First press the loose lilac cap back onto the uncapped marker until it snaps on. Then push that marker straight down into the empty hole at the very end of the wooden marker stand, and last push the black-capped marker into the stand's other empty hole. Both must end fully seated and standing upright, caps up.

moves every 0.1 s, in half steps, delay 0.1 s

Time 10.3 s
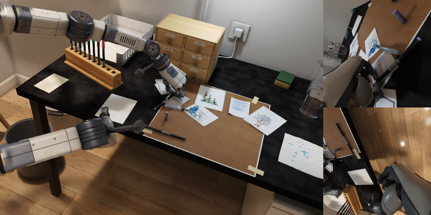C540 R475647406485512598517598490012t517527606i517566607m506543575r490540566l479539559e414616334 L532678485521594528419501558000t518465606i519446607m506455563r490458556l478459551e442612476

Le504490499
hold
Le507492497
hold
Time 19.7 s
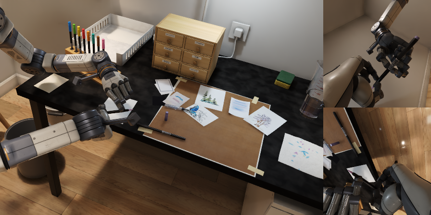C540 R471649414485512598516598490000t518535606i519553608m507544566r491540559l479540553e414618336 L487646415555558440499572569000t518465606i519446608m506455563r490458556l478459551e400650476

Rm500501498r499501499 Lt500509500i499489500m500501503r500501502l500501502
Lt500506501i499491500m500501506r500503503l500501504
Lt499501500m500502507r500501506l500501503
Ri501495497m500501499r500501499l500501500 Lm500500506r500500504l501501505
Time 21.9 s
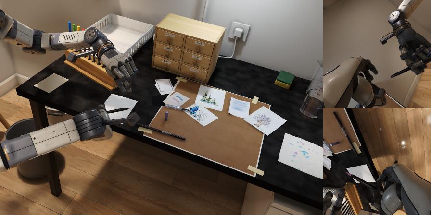C540 R471649414485512598516598490000t517535606i519553608m507545562r490542556l478542551e414618336 L487636429554571454471566569037t518485621i517416624m505452599r490460566l479461559e397638490

Lt497519500i506486499m502456517
Lt498509498i504495499m501474502
hold
Lm500495499
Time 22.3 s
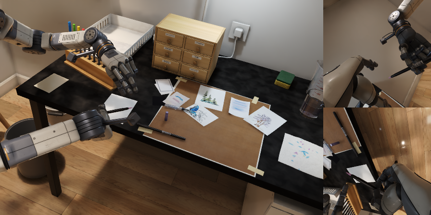C540 R471649414485512598516598490000t517535606i519553608m507545562r490542556l478542551e414618336 L487636429554571454471566569096t515511623i523397625m506397626r490460566l479461559e397638490

R500500502501502494500t501504499r500501500 L506502503501496504500t500489501i500512500m500510499
R499500506500504484500 L517506509502488512500i500512501
R499502508502504474500 L526510512505480519500t500486501i500512500m500512500
R499502510503504468500 L534512513507476523500t500489500i500511500m500512500
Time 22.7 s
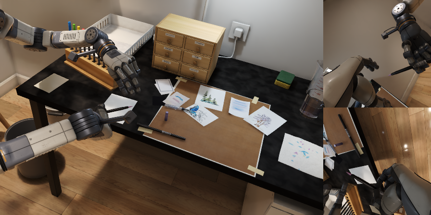C540 R471649415488513598524597490000t518535606i519553608m507545562r490543556l478542551e413619334 L490637430552575459463563568080t515501625i524407626m506404625r490460566l479461559e398636492

R496502512503506464500 L536512514507474523500t500489500i500511500m500512500e533454523
R496500512503506464500 L538512516507472523500t500489500i500511500m500512500e536458518
R496502512503506466500 L536512516505474523500t500489500i500511500m500512500e537466508
R498502512501506464500 L538514516505474523500t500490500i500512500m500512500
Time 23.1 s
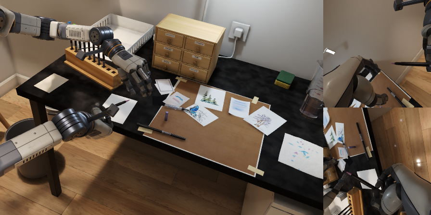C540 R470650418495513599549587491000t518535606i519553608m507545562r490543556l478542551e409623329 L498640434544585472440551562052t515487625i524421626m506419625r490460566l479461559e405627496

R498502512501506464500 L538514516507474523500t500491500i500506500m500511500
R499502510503506466500 L538512516506472525500t500492500i500506500m500505500
R496504512503506466500 L540512518506472525500t500497500m500503500
R496502512503506464500 L540514518507472523500
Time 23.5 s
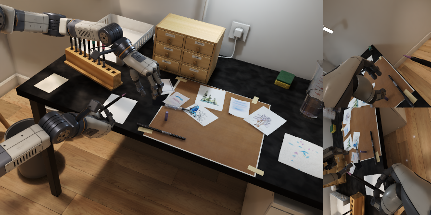C540 R470650420503512599570571490000t518535606i519553608m507545562r490543556l478542551e405627326 L506644438532593484420535549030t515476625i524431626m506431625r490460566l479461559e415622495

R496502512503504464500 L540514516507474523500t500494498i500504499m500504499r500499499l500500499
R498502512501504464500 L538512514507474523500t500498500i500500499m500501500r500500501l500501500
R498502512501506464500 L540512516507474523500i500499500r500500501
R496502512503506464500 L540512516507474521500
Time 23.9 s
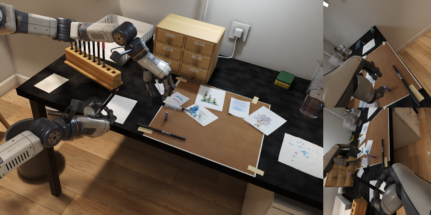C540 R470650423509508599586550488000t518535606i519553608m507545562r490543556l478542551e400634327 L514647442516599494407517533025t515473624i524434625m506433625r490460566l478461559e426622488

R498504512503506464500 L536522516507476521500m500499500l501500500
R498504512503506464500 L532540513505478519500
R498504512503506466500 L523552510504486513500
R499504510501506466500 L510556503
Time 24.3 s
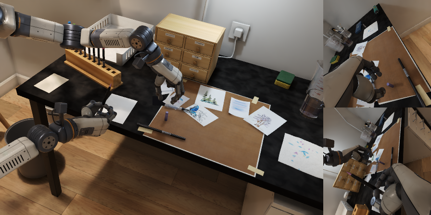C540 R469651426514502599596525486000t518535606i519553608m507545562r490543556l478542551e392645334 L521654446501600499401501516027t515474625i524432625m506432625r490460566l479461559e436623478

R499504510501506466500 L502542500
R497504510503506470500 L498520500500500498500
R497502508503504480500 L500504500
R499500504501502490500
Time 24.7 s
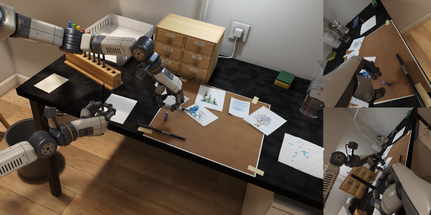C540 R469651428518497598598502482000t518535606i519553608m507545562r490543556l478542551e386652342 L521661446500600500401500515027t515474625i524432625m506432625r490460566l479461559e436625476

hold
hold
L504514499
L507528497
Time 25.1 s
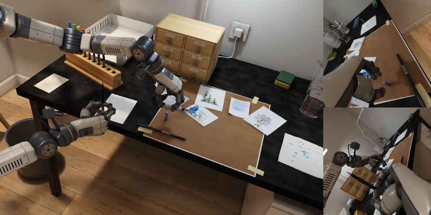C540 R469651428518496598598500482000t518535606i519553608m507545562r490543556l478542551e385653344 L521661446500600500401500515027t515474625i524432625m506432625r490460566l479461559e435626476

L504534499
L502528500
L500526500
L500522498
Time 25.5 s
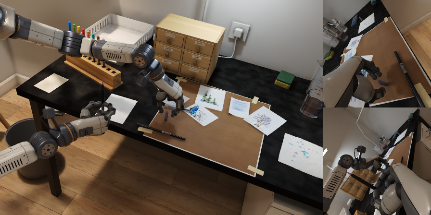C540 R469651428518496598598500482000t518535606i519553608m507545562r490543556l478542551e385653344 L522668446500600500401500515027t515474625i524432625m506432625r490460566l479461559e435627474

L500514500
Ri501494496
hold
hold
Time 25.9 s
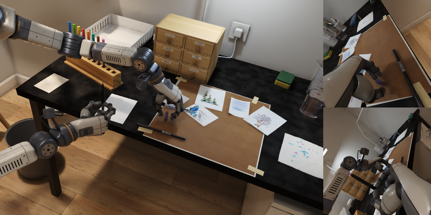C540 R469651428518496598598500482000t518535606i519553608m507545562r490543556l478542551e385653344 L522671446500600500401500515027t515474625i524432625m506432625r490460566l479461559e435629473

Lt500494500i500505500m500505500
hold
Lt500494500i500505500m500505500
Lt500494500i500505500m500505500
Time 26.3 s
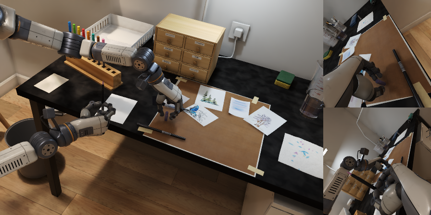C540 R469651428518496598598500482000t518535606i519553608m507545562r490543556l478542551e385653344 L522671446500600500401500515018t515469625i524437625m506437625r490460566l479461559e435629473

Lt500495500i500505500m500505500
Lt500494500i500506500m500505500
Lt500494500i500506500m500505500
Lt500494500i500506500m500505500
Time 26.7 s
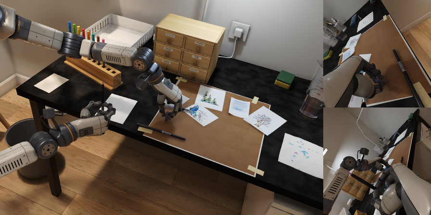C540 R469651428518496598598500482000t518535606i519553608m507545562r490543556l478542551e385653344 L522670446500600500401500515006t515463625i524442626m506443625r490460566l479461559e435629473

Lt500500499i500501499m500505500
Lt500495499i499504499m500500499
Lt501490497i498506498m500501499r500500499
L500500500t502486496i498508498m500502498r500500497l500500498
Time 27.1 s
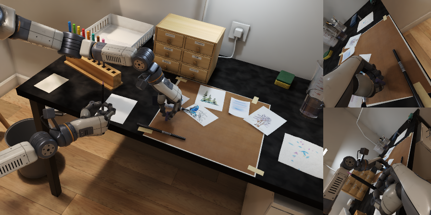C540 R469651428518496598598500482000t518535606i519553608m507545562r490543556l478542551e385653344 L522670446500600500401500515002t514462625i524443626m506447625r490460566l479461559e435629473

Lt503485495i498509497m500504498
Li498510496r500500497l501500497
Lt502487496i498509497r500500497
Lr500500497l501499497
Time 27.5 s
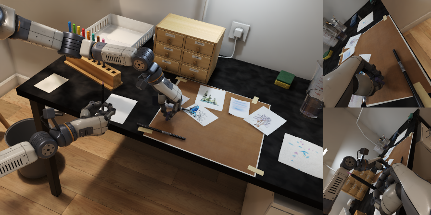C540 R469651428518496598598500482000t518535606i519553608m507545562r490543556l478542551e385653344 L522670446500600500401500515000t514459624i525444626m506448624r490460563l479461557e435629473

Lt502490496i498508497m500502499r500500497
Lt502492497i498508497m500501499r500500497l500500498
Lr500500497l500500498
L500496500m500501500r499499498
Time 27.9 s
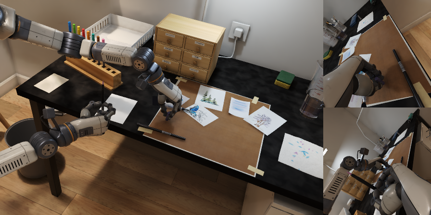C540 R469651428518496598598500482000t518535606i519553608m507545562r490543556l478542551e385653344 L522670446500600500401500515000t514458624i525444626m506447624r491460559l479461554e435629473

L500488500l500499499
L500474500
L502462500
L492450499r500499499l500499499
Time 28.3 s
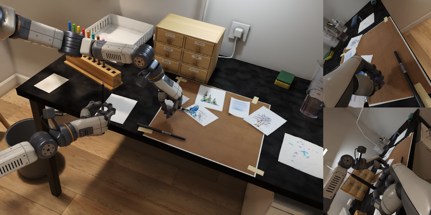C540 R469651428518496598598500482000t518535606i519553608m507545562r490543556l478542551e385653344 L522667446500600500401500515000t513458624i525444626m506447624r490460558l479460552e435628474

L472446498500502500500
L456438499500504500500
L448430498500506502500m500502499r500498499
R501500508 L442426497500508502500t503490497
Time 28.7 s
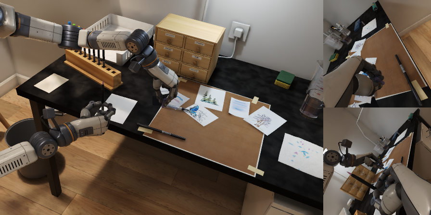C540 R469651428518496598598500482000t518535606i519553608m507545562r490543556l478542551e385653344 L515654446501600500401501517000t513458624i525444626m506447624r490459557l478459551e434624479

R505502523500498500500 L438424497500508502500t503489496i497508497m500503498
R506502539500496500500 L436426498500508502500i497509497
R505502547500496500500 L434430498500508502500
R504504551500496500500 L428434497500508502500m500502499
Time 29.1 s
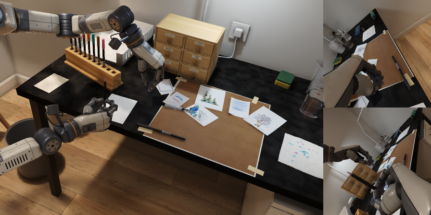C540 R470651434516496599599500484000t518535606i519553608m507545562r490543556l478542551e387652347 L502637445500600500403500523000t514457624i525443626m506448624r490457556l478459551e429618487

R507508550500496500500 L426438497500508502500
R506516539500496500500e524484526 L420444496500508502500
R501528520e519488511 L416454495500508502500
R502528502e510494503 L418470494498506502500
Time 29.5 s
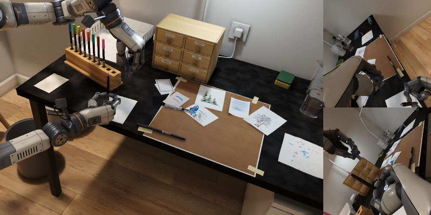C540 R471654444513496599599500487000t518535606i519553608m507545562r490543556l478542551e392649355 L485624444501600501404500529000t514457624i525443627m506448624r490457556l478459551e423610495

R500514500 L422492492
L444506494
L474504498
Lt502491497i498509497m500501500
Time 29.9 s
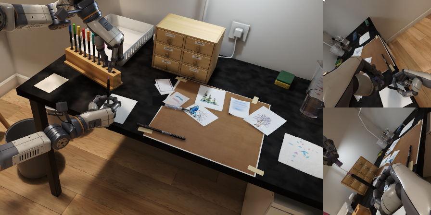C540 R471657444513496599599500487000t518535606i519553608m507545562r490543556l478542551e393649356 L471623442501600500405501531000t514457624i525443626m506448624r490457556l478459551e418614497

Lt502493498i498508497
hold
hold
Re507496495
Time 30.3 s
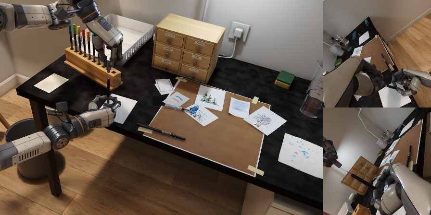C540 R471657444513496599599500487000t518535606i519553608m507545562r490543556l478542551e393649356 L470623443500600500405500530000t513458624i525444626m506448624r490457556l478459551e418615497

hold
Re511492492
hold
R502500500e513488492 L500502500
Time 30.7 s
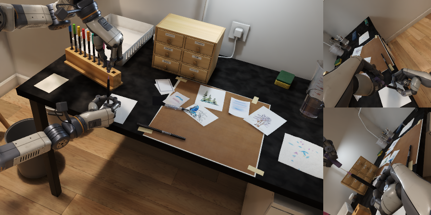C540 R471657444513496599599500487000t518535606i519553608m507545562r490543556l478542551e394648354 L470623443500600500405500531000t513458624i525444626m506448624r490457556l478459551e418615497

R500506500502500500500e515486494 L498508500496500497500
R500512500504500499500 L495518503491500495500
R500512500507500497500 L495524505487500492500
R500510502 L495524507487500492500
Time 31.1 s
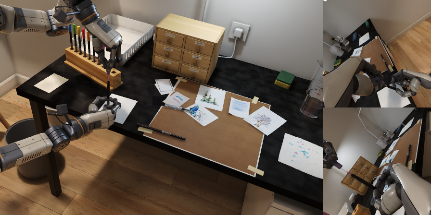C540 R471659444513494599599499487000t518535606i519553608m507545562r490543556l478542551e397645354 L470625443502600495405504530000t513458624i525444626m506448624r490457556l478459551e416620495

R500508500504500499500 L497516506493500495500
R500506500 L500510502
L500506500
hold
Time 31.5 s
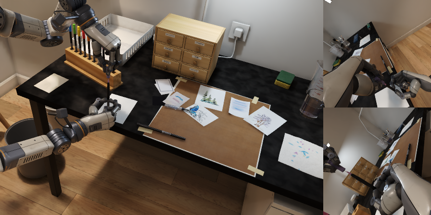C540 R471660444513491599599499487000t518535607i519553608m507545562r490543556l478542551e398644355 L470628443506599490405508530000t513458624i525444626m506448624r490457556l478459551e411629492

hold
L502500500497500504500
Rt499504499 L506502501497500508500
L504506501
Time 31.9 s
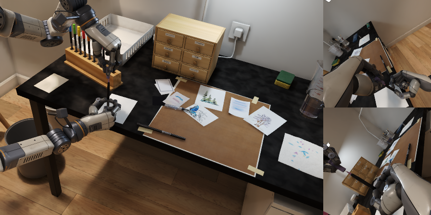C540 R471660444513491599599499487000t519535607i519553608m507545562r490543556l478542551e398644355 L470629444504599489405507530000t513458624i525444626m506448624r490457556l478459551e411629492

L502512500
L500514500
L500514500
L500514500
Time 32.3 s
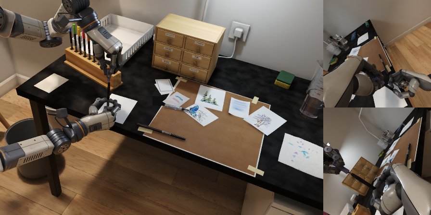C540 R471660444513491599599499487000t518535607i519553608m507545562r490543556l478542551e398644355 L470631444502599489405506530000t513458624i525444626m506448624r490457556l478459551e411630492

L500514500
L498514500
L498514500
L500518500
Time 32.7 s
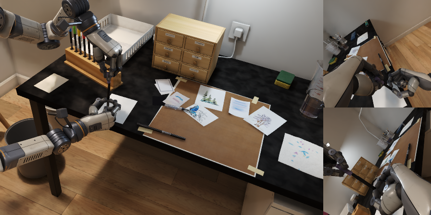C540 R471660444513491599599499487000t518535607i519553608m507545562r490543556l478542551e398644355 L470634443503599489405506530000t513458624i525444626m506448624r490457556l478459551e409632491

L500522502t503491497m500501500
L500520502t503489496i497508497
L500512500i497509497
Lt502492497i497508497
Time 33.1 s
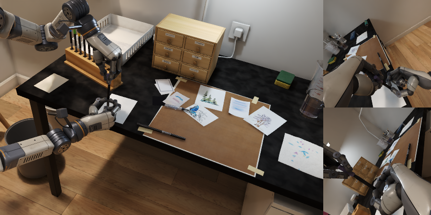C540 R471660444513491599599499487000t518535607i519553608m507545562r490543556l478542551e398644355 L470637444502599489405506530000t514456624i525443626m506450623r490457556l478459551e407634491

Lt502494498m500499500
Li498508497
Lt502499499i499504498m500495501r500501502l500500501
Lt502510500i499496499m501488502r500504504l500501503
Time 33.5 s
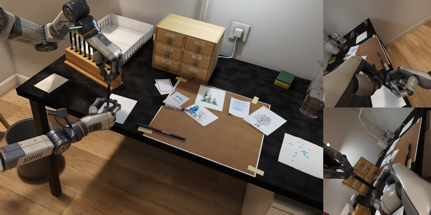C540 R471660444513491599599499487000t518535607i519553608m507545562r490543556l478542551e398644355 L470637444502599489405506530000t513456624i525443626m506449623r490457556l478459551e407634491

Lt502516501i500491499m501484502r500502505l500501505
Lt501516501i500491499m501486502r500501504l500501504
R500500500 Li499495499m501488502r500500503
Li498498499m500492501r500500502l500500502
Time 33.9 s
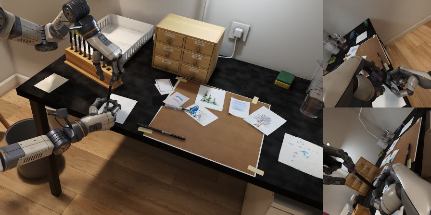C540 R471660444513491599599499487000t519535608i519553608m507545562r490543556l478542551e398644355 L470637444502599489405506530023t515472624i526432625m506435624r490460562l478460556e407634491

Li497500500m500494501r500500502
L500498500r500500502l501500502
L500488500i497502500m501497501r500500502
Rt498505497i501495496 L502474500i498503500r500500502
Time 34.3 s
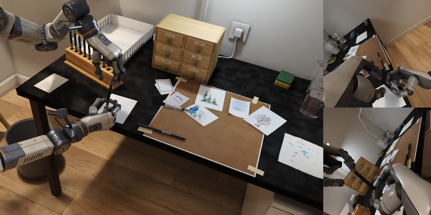C540 R471660444513491599599499487000t519535608i519553608m507545562r490543556l478542551e398644355 L470636443502599489405506530029t515474624i524430625m505429625r490460565l478460558e407634491

L502464500500500502500m502500500l500501501
L505462497503500505500i499502500m502502500
L513474492510502514500m501503500
L522486489515502522500m501504500
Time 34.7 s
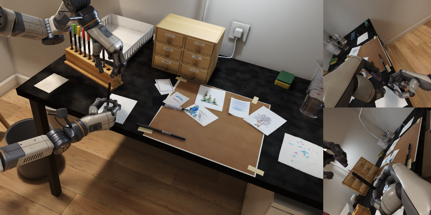C540 R471660444513491599599499487000t518535607i519553608m507545562r490543556l478542551e398644355 L471629443499600491405502530028t515474624i523434625m507428626r490460566l478461560e412628493

L522494489517502523500m501504499e549414511
L519498493513500520500i500499500m501504499e543446494
L517502494511500518500i500498500m500504499
L515508494512502516500
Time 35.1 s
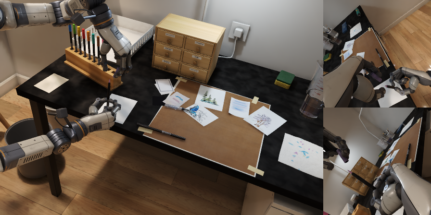C540 R471660444513491599599499487000t518535607i519553608m507545562r490543556l478542551e398644355 L475628442482598502406482530026t515474624i523434625m507431626r490460566l478461560e423611495

L511512494508502511500e527500480
L507510497i501500500m500499500e509498493
L502504500502500500500e502498498
hold
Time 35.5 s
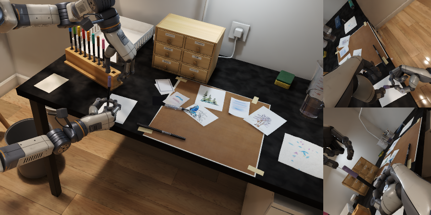C540 R471660444513491599599499487000t518535607i519553608m507545562r490543556l478542551e398645355 L476629441475597508408474530026t515474624i523433625m507433625r490460566l478461560e429610491

L500500498500500500500
L498500500
R498500500499500496500 L494502501
R496500501499500494500 L491504503e485486516
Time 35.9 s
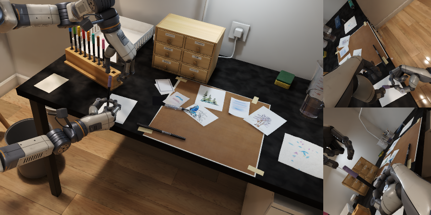C540 R471660444513491599599499487000t518535607i519553608m507545562r490543556l478542551e398645355 L476630441475597508408474530027t515474624i524433625m507433625r490460566l478461560e429610491

R494502501499500492500 L493504503
R494500501499500492500
hold
hold
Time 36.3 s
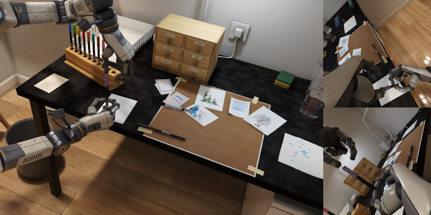C540 R470660444513491599599493487000t518535607i519553607m507545562r490543556l478542551e398645356 L475630442476597508408474529027t515474624i524433625m507433625r490460566l478461560e427608493

R500502500t499505497i501495498 L500506500
L500514500
L500516500
L502514500
